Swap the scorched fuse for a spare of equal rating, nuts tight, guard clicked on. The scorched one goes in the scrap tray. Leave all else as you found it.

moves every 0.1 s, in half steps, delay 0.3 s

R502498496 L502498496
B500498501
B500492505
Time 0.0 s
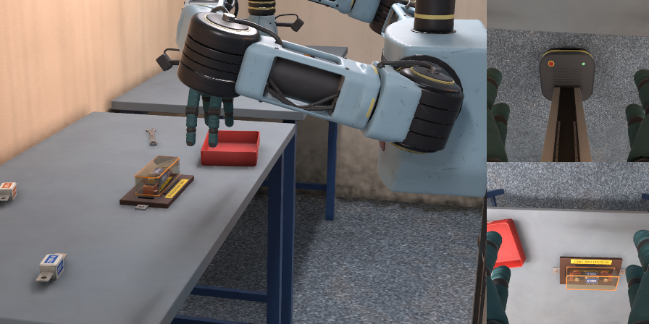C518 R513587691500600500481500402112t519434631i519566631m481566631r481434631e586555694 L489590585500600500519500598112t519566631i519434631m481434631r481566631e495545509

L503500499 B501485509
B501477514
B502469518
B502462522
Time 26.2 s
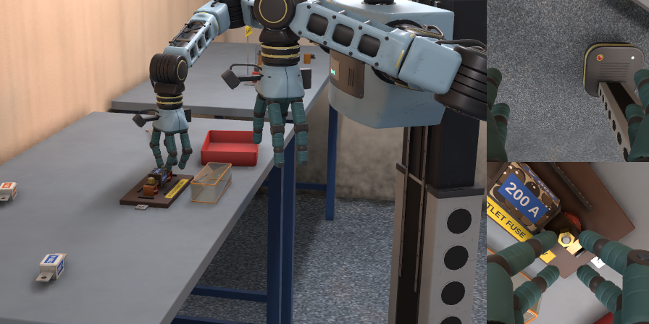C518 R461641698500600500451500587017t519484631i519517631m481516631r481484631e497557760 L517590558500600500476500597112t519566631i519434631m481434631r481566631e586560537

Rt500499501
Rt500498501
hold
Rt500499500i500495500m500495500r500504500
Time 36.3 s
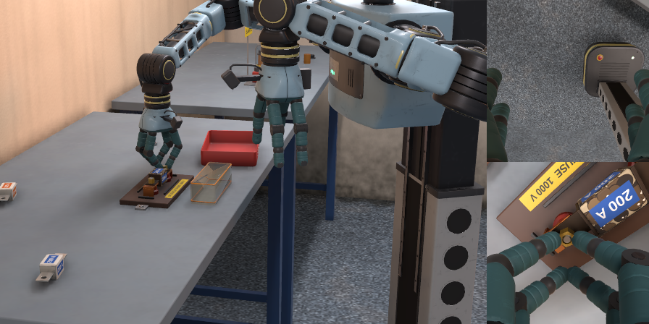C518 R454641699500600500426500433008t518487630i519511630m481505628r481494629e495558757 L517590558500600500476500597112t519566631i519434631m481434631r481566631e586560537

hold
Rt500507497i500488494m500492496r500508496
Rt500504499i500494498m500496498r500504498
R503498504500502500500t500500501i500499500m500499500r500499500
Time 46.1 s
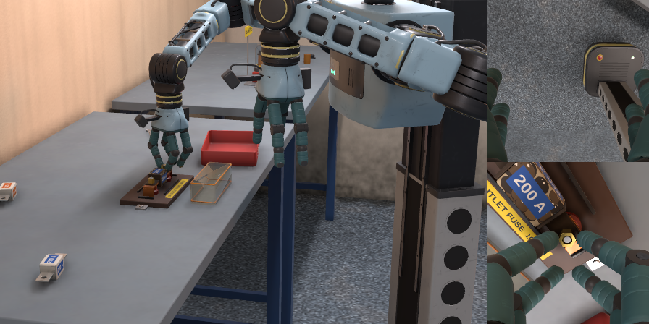C518 R461640698500600500441500581015t518485630i519516631m481513630r481487630e497557760 L517590558500600500476500597112t519566631i519434631m481434631r481566631e586560537

Rt500498500
hold
Rt501499500i500496500m500496500r500503501
R500498500
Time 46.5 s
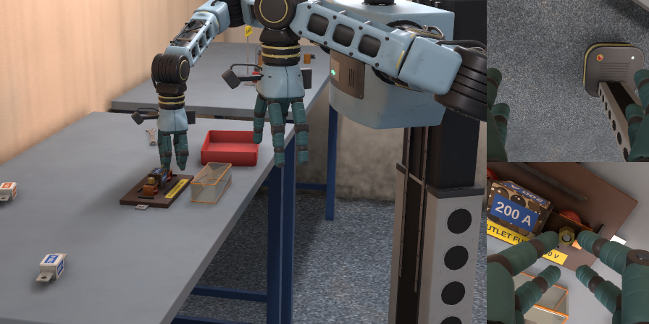C518 R462640696500600500474500597015t518485631i519516631m481515631r481485630e496556759 L517590558500600500476500597112t519566631i519434631m481434631r481566631e586560537

R498498499500498500500t500498501i500496501
R497498501500492500500t500499501i500499500m500501500r500501500
R498500504500480500500t500503499i500494497m500495498r500505497
R496500507500452500500t500507497i500488494m500489495r500511495
R495500511500422500500t500509496i500485493m500486494r500514494
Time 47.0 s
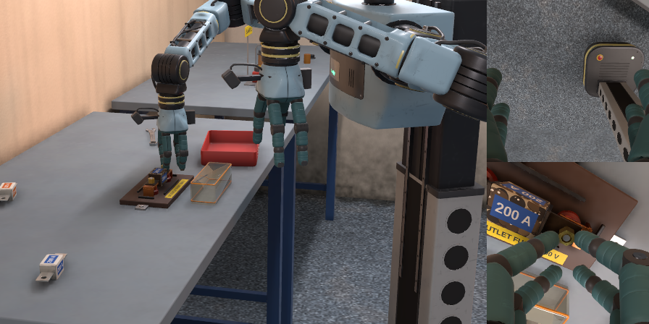C518 R462640696500600500475500597012t519485630i519513631m481512631r481487631e496556759 L517590558500600500476500597112t519566631i519434631m481434631r481566631e586560537

R490498515499390502500t500505498i500491496m500494497r500506497e503500504
R487498516499366502500t500506498i500490496m500495498r500505498e503498504
R482498513500350500500t500507498i500488495m500494497r500506497e500498500
R479498510500342500500t500508497i500487494m500492496r500508496e497500496
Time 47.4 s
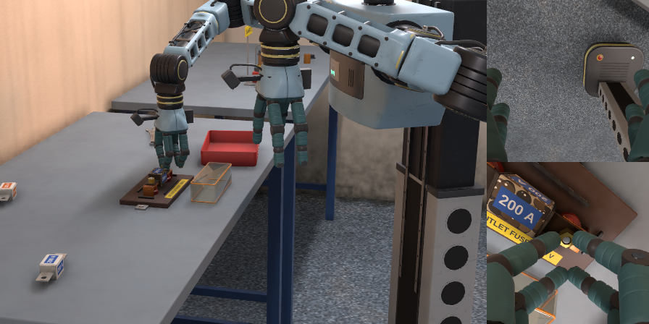C518 R461641697500600500454500589009t518487630i519511630m481506628r481494628e496557759 L517590558500600500476500597112t519566631i519434631m481434631r481566631e586560537

R477498506500340500500e495502493
R478498500500340500500t500509497i500486494m500491497r500509497e492504489
R478498495500340500500e489506486
R480498490500348500500e488502483
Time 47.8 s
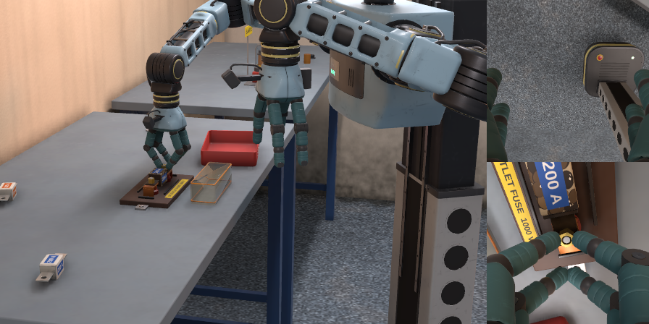C518 R458640700500600500405500531008t518487630i519511630m481506628r481494628e497557760 L517590558500600500476500597112t519566631i519434631m481434631r481566631e586560537

R487498491499390502500
R494498495499436502500
hold
Rt500507497i500488495m500494496r500506496
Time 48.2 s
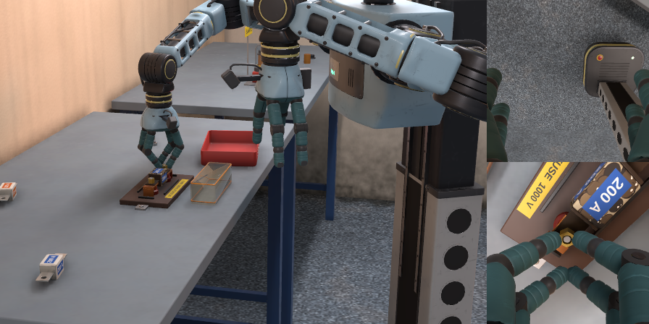C518 R455640699500600500416500446008t518487630i519512630m481506629r481494629e495557758 L517590558500600500476500597112t519566631i519434631m481434631r481566631e586560537

Rt500503499i500493498m500498499r500502499
Ri500494498m500500499r500500499
Rt500503499
R503498504500502500500t500502500i500497499m500499500r500501500
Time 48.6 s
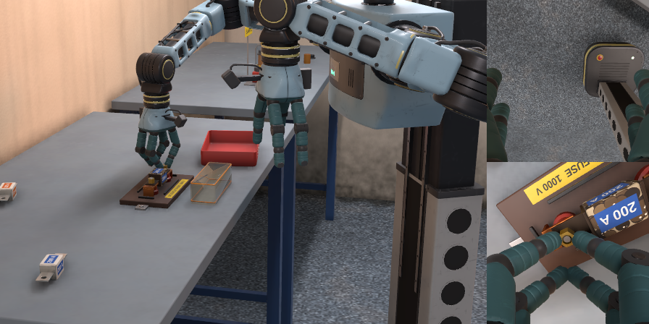C518 R453640698500600500434500425008t518487630i519512630m481506629r481494629e495557757 L517590558500600500476500597112t519566631i519434631m481434631r481566631e586560537

R503500504500504500500t500501500i500499500m500499500r500501500
R504500504500526500500t500498500i500502500m500501500r500499500
R510500507500562500500m500502500r500498500
R515500510500602500500
R521500511500632500500e508494511
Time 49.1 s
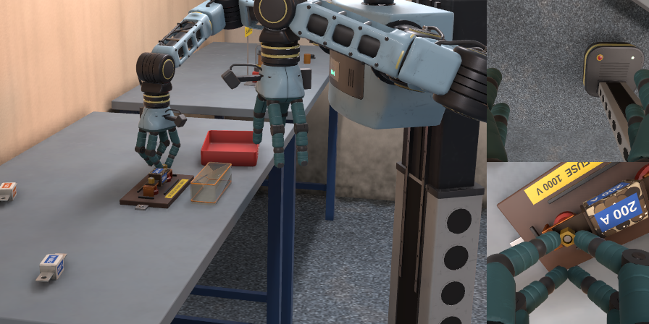C518 R454640698500600500433500426010t518487631i519513631m481507629r481493629e495557757 L517590558500600500476500597112t519566631i519434631m481434631r481566631e586560537

R525498508500648500500t500501500
R528498503500656500500
R528498498500658500500
R526500493500660500500e500498500
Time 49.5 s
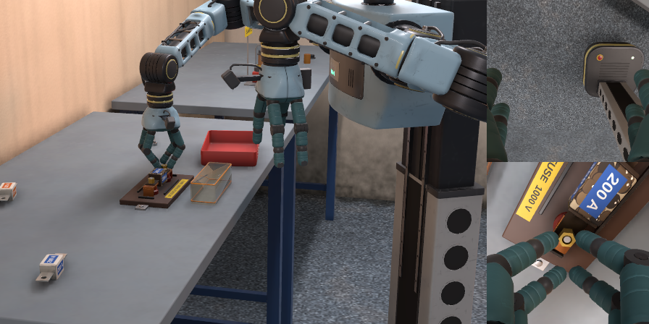C518 R456640700500600500404500473014t518485630i519515631m481509629r481491629e496558759 L517590558500600500476500597112t519566631i519434631m481434631r481566631e586560537

R522500487500660500500e497496496
R518500482500660500500e495494493
R514500485500634500500e494494490
R509500491500586500500e494498490
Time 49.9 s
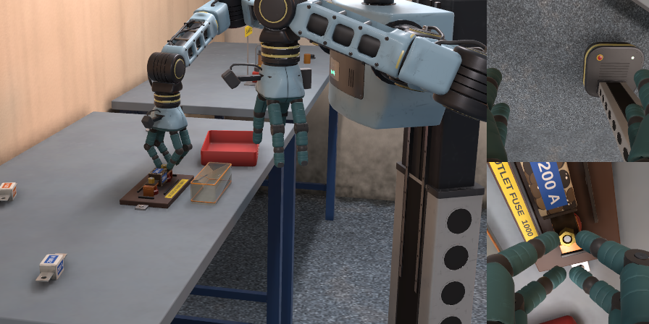C518 R460640699500600500418500557013t518485631i519515631m481509629r481491629e497557760 L517590558500600500476500597112t519566631i519434631m481434631r481566631e586560537

R504498496t500501499
hold
hold
hold
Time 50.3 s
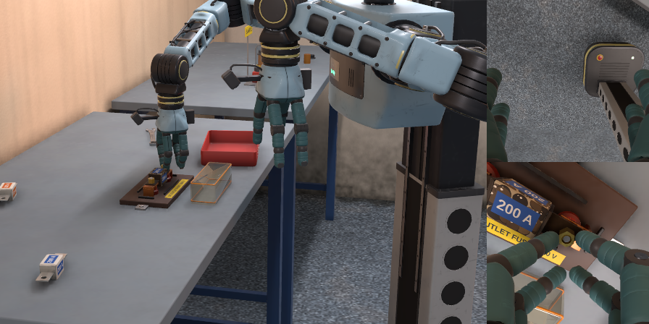C518 R462640697500600500471500596013t518485631i519514631m481509629r481491629e496556759 L517590558500600500476500597112t519566631i519434631m481434631r481566631e586560537

Rt500498501i500496500m500501502r500499502
R502500501t500501500i500495498m500500501r500500501
R501500503500492500500t500504499i500490496m500494498r500506498
R501500503498480499500t500506498i500490496m500492496r500508496
R498500508500452500500t500503499i500496498m500498498r500503498
R496500512499422502500t500503499i500495498m500498499
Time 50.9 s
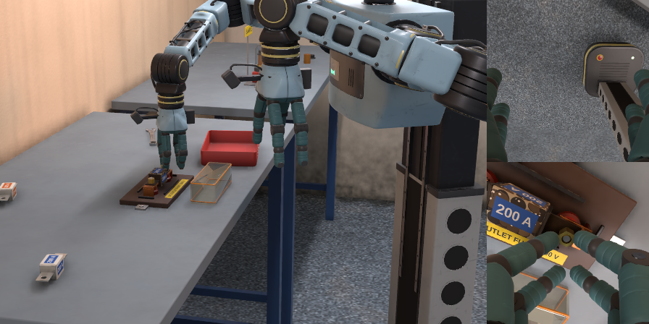C518 R462640696500600500475500597011t518485630i519512631m481509630r481490630e496556759 L517590558500600500476500597112t519566631i519434631m481434631r481566631e586560537

R490500515499390502500m500498500r500502500e503500504
R487500516500366500500i500493498e503500504
R481498515500350500500t500505499i500491497m500496499r500504499e500500500
R478498512500342500500t500506498i500490496m500494497r500506497e497502496
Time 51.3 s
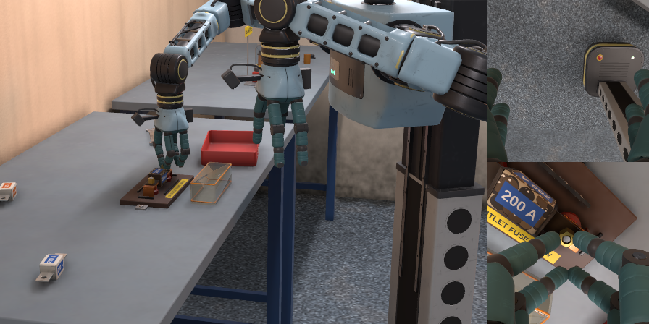C518 R461640698500600500448500585010t518486630i519512630m481507628r481493628e496557759 L517590558500600500476500597112t519566631i519434631m481434631r481566631e586560537

R477498506500340500500t500507498i500488496m500493497r500507497e495500493
R478500500500340500500t500508497i500487495m500491496r500509496e492502489
R479500494500340500500t500509496i500486493m500490495r500510495e489504486
R480500490500348500500i500486493e488502483
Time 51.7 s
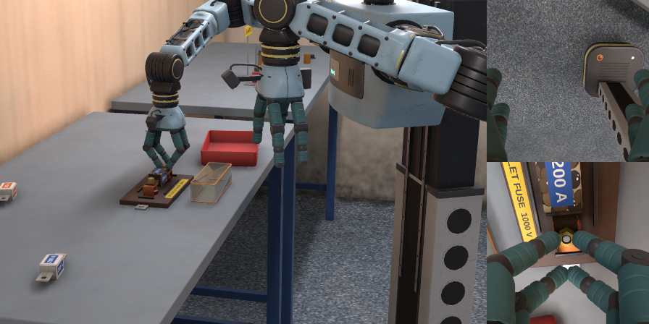C518 R458640700500600500402500520009t518487630i519511630m481506629r481493629e497557760 L517590558500600500476500597112t519566631i519434631m481434631r481566631e586560537

R488498494500390500500t500508497
R494498495499436502500
hold
Rt500506497i500487494m500492496r500508496
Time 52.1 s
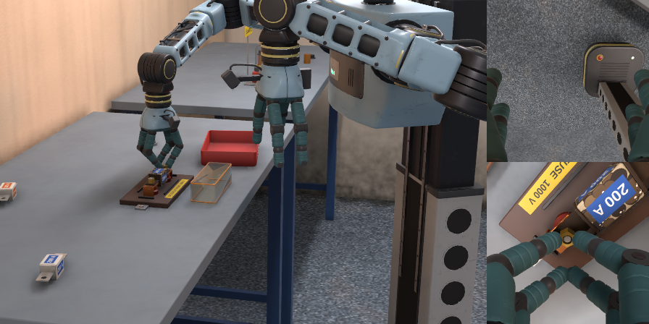C518 R454640699500600500421500439008t518488630i519512630m481506629r481494629e495557758 L517590558500600500476500597112t519566631i519434631m481434631r481566631e586560537

R503498504500498500500t500503499i500492497m500497499r500503499
Rt500502500i500494499m500499500r500501500
Rt500503499i500492497m500497499r500503499
R504500502500502500500t500502499i500496498m500498499r500502499
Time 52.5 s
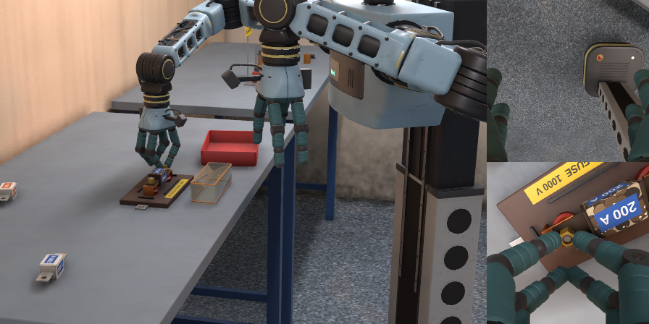C518 R454640698500600500434500425009t518487630i519512630m481506629r481494629e495557757 L517590558500600500476500597112t519566631i519434631m481434631r481566631e586560537

R504500502500504500500t500500499i500499499m500499499r500501499
R504500504500526500500t500498500i500502500m500502500r500498500
R510500507500562500500t500498500i500501500
R515500510500602500500
R521498511500630500500t500501500e508494511
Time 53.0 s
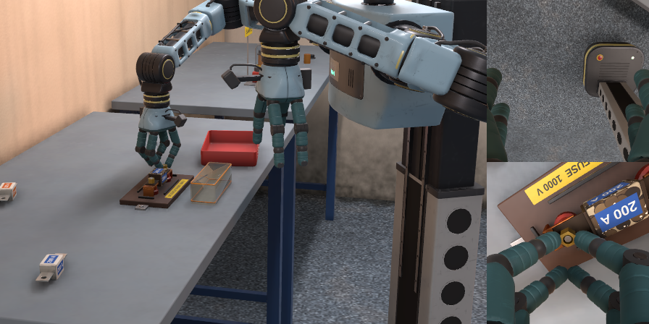C518 R454640698500600500432500426011t518487630i519513631m481507629r481493629e495557757 L517590558500600500476500597112t519566631i519434631m481434631r481566631e586560537

R525498508500648500500
R528498503500656500500i500500499
R526500497500658500500
R524500492500660500500e500498500
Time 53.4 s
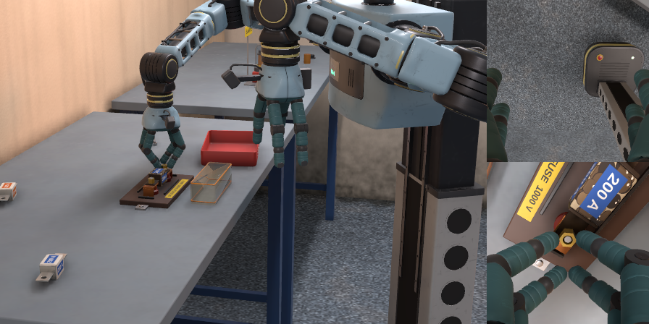C518 R456640700500600500404500473013t518485630i519515631m481508629r481491629e496558759 L517590558500600500476500597112t519566631i519434631m481434631r481566631e586560537

R522500487500660500500e496492494
R518500482500660500500
R513500482500634500500
R508498488500586500500t500502499
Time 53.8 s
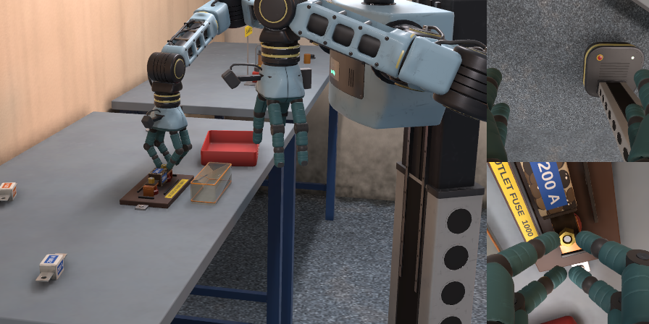C518 R460640699500600500418500557013t518486630i519515630m481508629r481491629e497557760 L517590558500600500476500597112t519566631i519434631m481434631r481566631e586560537

hold
hold
hold
hold
